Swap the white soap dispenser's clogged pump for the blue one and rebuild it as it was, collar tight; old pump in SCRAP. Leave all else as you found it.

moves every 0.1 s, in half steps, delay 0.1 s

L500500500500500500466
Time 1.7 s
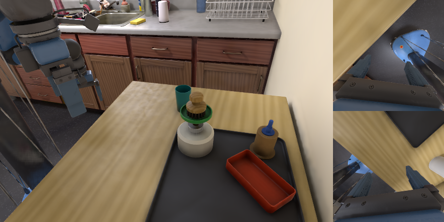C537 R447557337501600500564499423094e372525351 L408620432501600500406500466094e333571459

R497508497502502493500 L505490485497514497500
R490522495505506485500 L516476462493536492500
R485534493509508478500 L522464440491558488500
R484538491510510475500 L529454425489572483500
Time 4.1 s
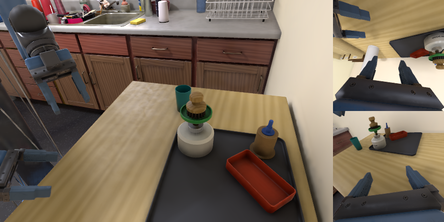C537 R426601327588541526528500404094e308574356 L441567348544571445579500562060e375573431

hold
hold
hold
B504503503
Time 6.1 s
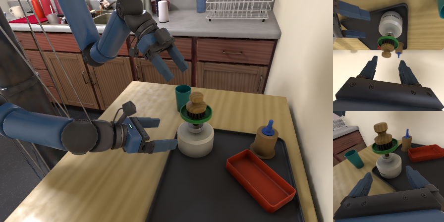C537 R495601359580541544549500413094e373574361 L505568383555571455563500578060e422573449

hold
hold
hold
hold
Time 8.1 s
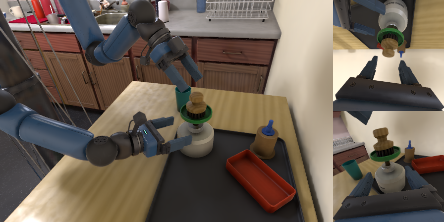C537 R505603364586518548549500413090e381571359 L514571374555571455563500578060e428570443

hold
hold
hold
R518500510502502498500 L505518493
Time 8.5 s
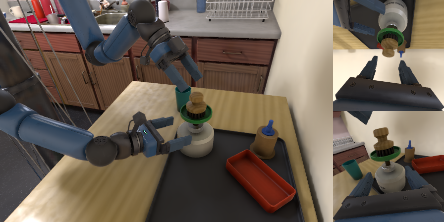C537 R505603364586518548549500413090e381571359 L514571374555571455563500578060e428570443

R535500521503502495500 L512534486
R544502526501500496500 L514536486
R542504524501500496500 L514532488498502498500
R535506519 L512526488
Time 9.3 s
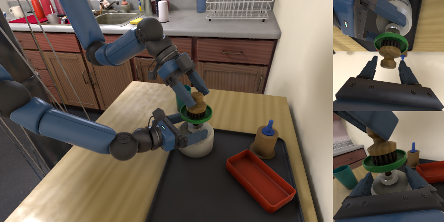C537 R517605371587514548548500412090e394566359 L518582369555570455563500577060e429570443

hold
R500500500
L500500500500500500470
hold
hold
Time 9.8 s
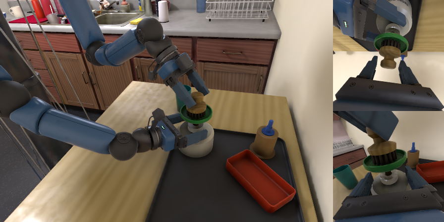C537 R517605371587514548548500412090e394566359 L519582369555570455563500577060e429570443

hold
hold
hold
hold
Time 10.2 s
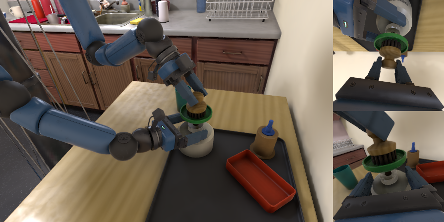C537 R517605371587514548548500412090e394566359 L518582369555570455563500577037e429570443

hold
L498500500500500500490
hold
L496500501
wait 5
R500504500 L496478501
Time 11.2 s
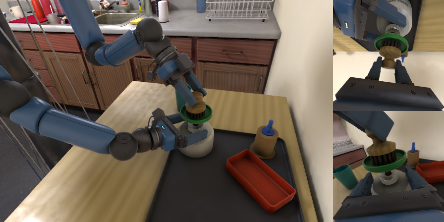C537 R517605371587514548548500412090e394566359 L518582369555570455563500577037e429570443

R500510500 L486458504
R500512502 L460456514500502500500
R498512502 L429468524500504500500
R496516503 L411478531500506500500
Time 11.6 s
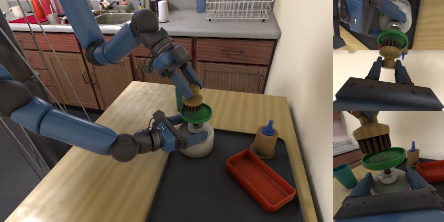C537 R518606371587513548548500412090e396565359 L512574371554570454564500577037e425572445

R496522501 L409484531500506500500
R496526501 L413504528500506500500
R498532500 L421530525500506502500
L446560518500506502500
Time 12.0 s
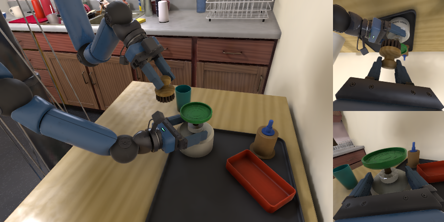C537 R517606371587511548548500412090e397565358 L493572377553570452567500574037e415575452

L471584508500506500500
L488596504
L498600500500504500500
L504600497
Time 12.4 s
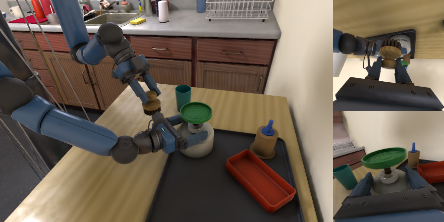C537 R518606371587510548548500412090e398564358 L484591380551570450570500571037e402576465

L504594499
L504580499500502502500
L502564500
L504546499
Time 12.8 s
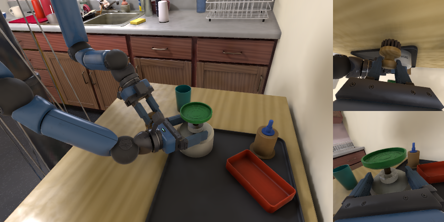C537 R518606371587510548548500412090e398564358 L484610380550570449571500570037e400576468

L504534499500500500521
L506520497
hold
hold
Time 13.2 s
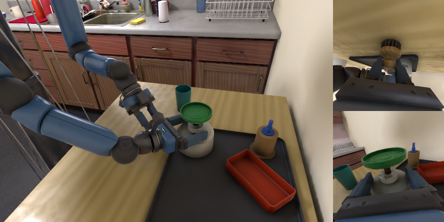C537 R518606371587510548548500412090e398564358 L484616380550570449571500570037e400576468

L504500499
hold
hold
hold
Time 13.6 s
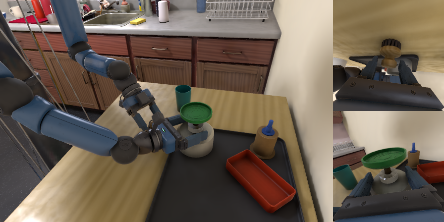C537 R518606371587510548548500412090e398564358 L484616380550570449571500570058e400576468

hold
hold
L508504497
L512504496
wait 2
L502500500
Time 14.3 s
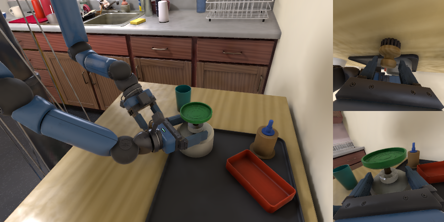C537 R518606371587510548548500412090e398564358 L485616380550570449571500570058e400576467

L495482509
L488462516500502500496
L492448515506504501500
L505438509513506504500
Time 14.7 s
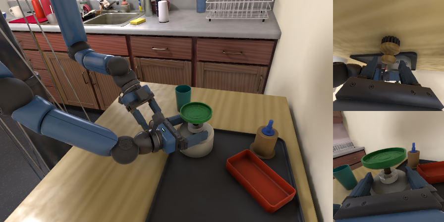C537 R518606371587510548548500412090e398564358 L482610383550570449572499569058e398576469

L527428494523512509500
L546424481534520511500
L555422478536524511500
L557426478536524513500
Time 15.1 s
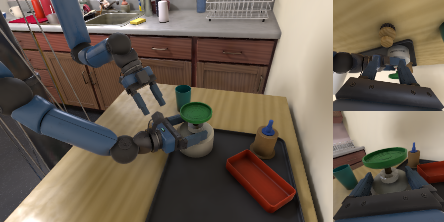C537 R517606371587510548548500412090e398564358 L488594382540582458580491560054e414575454

L561434475539528517500
L567446474541532518500
L573470473539532521500
L575496471536532523500
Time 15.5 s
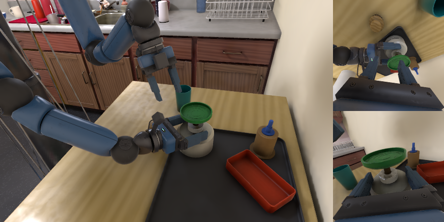C537 R518606371587510548548500412090e398564358 L501580376522595478592487537054e440563432

L569516474532530524500
L563526477527528520500
L548538483518522516500
L527550490509512509500
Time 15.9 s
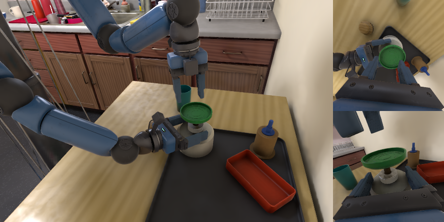C537 R518606371587510548548500412090e398564358 L515583371502600497599498513054e456547421

L512552496
L506546497
L504532497
L504518497
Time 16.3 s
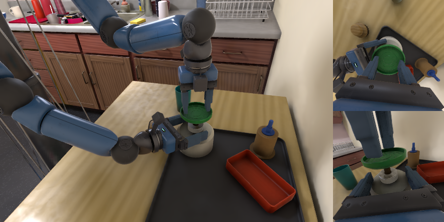C537 R518606371587510548548500412090e398564358 L516593371500600500600500510054e456547421

L506510497500500500515
hold
hold
hold
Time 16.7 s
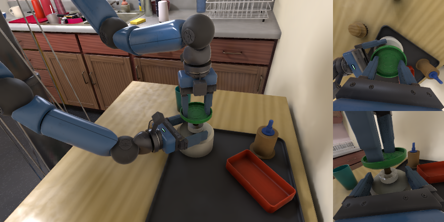C537 R518606371587510548548500412090e398564358 L516594370500600500600500510054e456547421

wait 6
L504504501
hold
hold
L504494501
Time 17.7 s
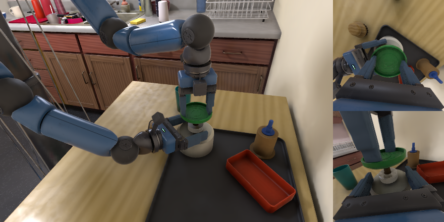C537 R518606371587510548548500412090e398564358 L516594370500600499600500510066e456547421

L504486501
L504474501
L504462501
L504454501
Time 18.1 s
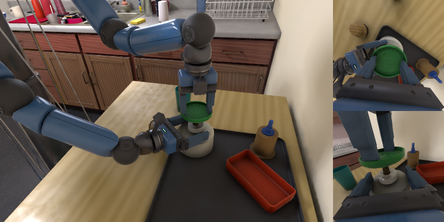C537 R518606371587510548548500412090e398564358 L516592370500600500600500510066e456547421

L504452501
L504464501
L504492499
hold
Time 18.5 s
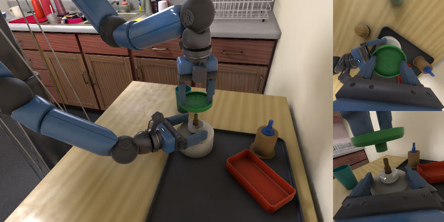C537 R517606372587510548548500412090e398564358 L516584371500600499600500510066e457545420

hold
hold
hold
L504502497
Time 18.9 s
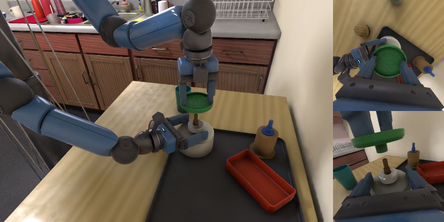C537 R518606371587510548548500412090e398564358 L516585371500600500600500510066e457545420

hold
hold
hold
L513504520500512500500
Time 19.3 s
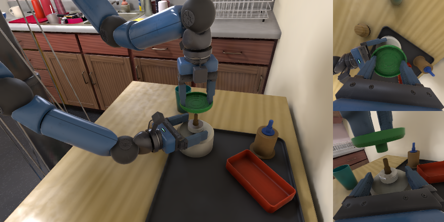C537 R518606371587510548548500412090e398564358 L516585371500600500600500510066e457545420

L523504545500526500500
L532512568500538502500
L536526580502548502500
L533546578502548500500
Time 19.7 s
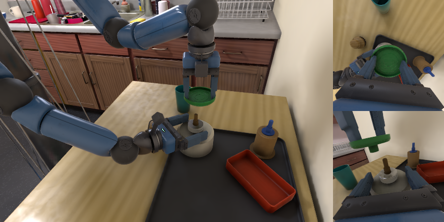C537 R518606371587510548548500412090e398564358 L522587384500600500598500482066e458549427

L530566567500544500500
L526580555500540500500
L523586547502536500500
L522586543502534500500
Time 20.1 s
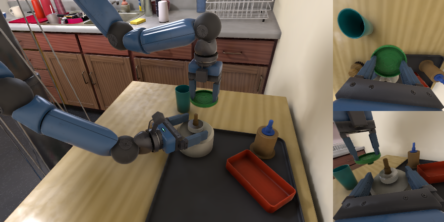C537 R518606371587510548548500412090e398564358 L526603398500600500588500453066e457553435

L520584542500532500500
L517574532500524500500
L513560520500514498500
L507546507500508498500
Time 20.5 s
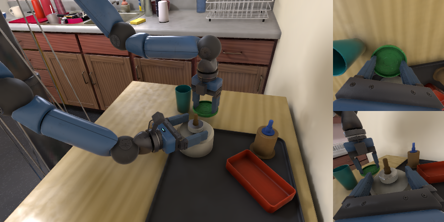C537 R518606371587510548548500412090e398564358 L529619405500600500578500437066e458555439

L504536501500502500490
L504520497
hold
hold
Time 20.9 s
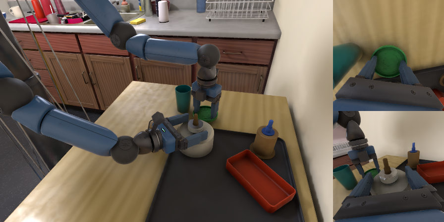C537 R518606371587510548548500412090e398564358 L529623405501600500577499437056e458554439

hold
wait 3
L506506499
hold
hold
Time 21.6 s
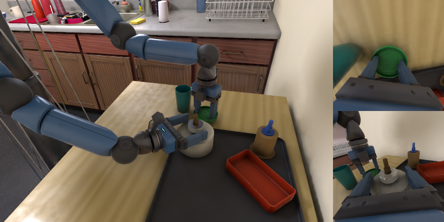C537 R517606371587510548548500412090e398564358 L529623405500600500577499437056e458554439

hold
L504480501
L504452501502504500500
L504430497502514500500
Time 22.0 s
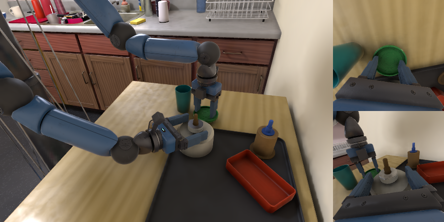C537 R518606371587510548548500412090e398564358 L529619406501600500577499436056e457555439

L503414493500526502500
L503402490500536502500
L499402482500546502500
L490418455502562502500
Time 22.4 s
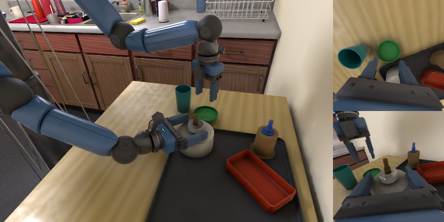C537 R518606371587510548548500412090e398564358 L529597404501600500557499418056e458554437

L480438428502576502500
L471466409500580502500
L468488400500580502500
L467508398500582500500
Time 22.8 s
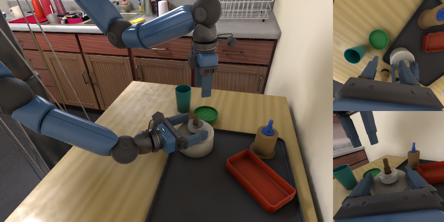C537 R518606371587510548548500412090e398564358 L522587385500600500501500400056e458549428

L470522403500578500500
L481546436500558502500
L496566468498534502500
L503574490498514500500
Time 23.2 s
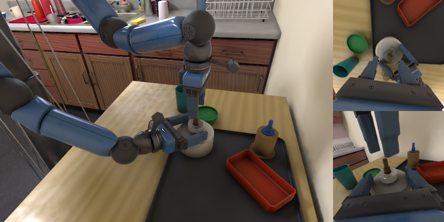C537 R517606371587510548548500412090e398564358 L516596371500600501457500410056e456547421

L504566499
L504554501500500500500
L506540499
L506524497
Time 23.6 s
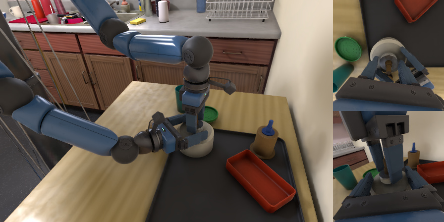C537 R518606371587510548548500412090e398564358 L516607371500600500455500410056e455547421

L506510497500500500479
hold
L504504499
L504504499
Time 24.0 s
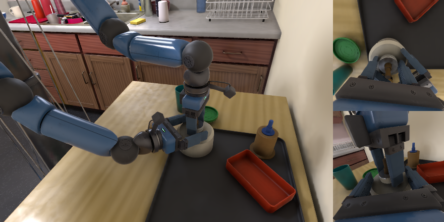C537 R518606371587510548548500412090e398564358 L516608371500600500455500411049e455547421

hold
hold
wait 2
L504504497498454500500
L504502497498408500500
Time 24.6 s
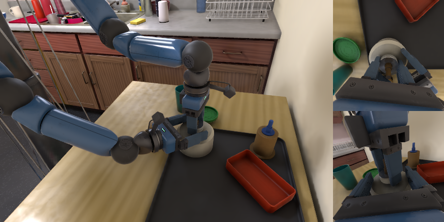C537 R518606371587510548548500412090e398564358 L516608371500600500469500405047e455547421

L504502497498392500500
L504502497498392500500
L504502497498392500500
L504502497498390500500
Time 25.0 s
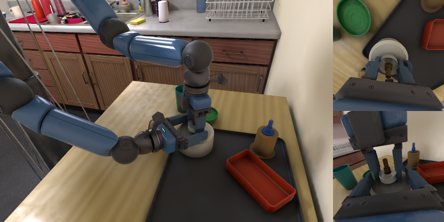C537 R518606371587510548548500412090e398564358 L516608371500600501548501412047e455547421

L504502497498390500500
L504502497498392500500
L503502495498392498500
L503502495498390498500
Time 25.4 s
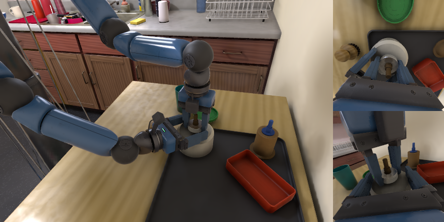C537 R518606371587510548548500412090e398564358 L516608371499600501594501467047e456547421

L503502495498390498500
L503502495500392498500
L503502495500392498500
L503502495500392498500
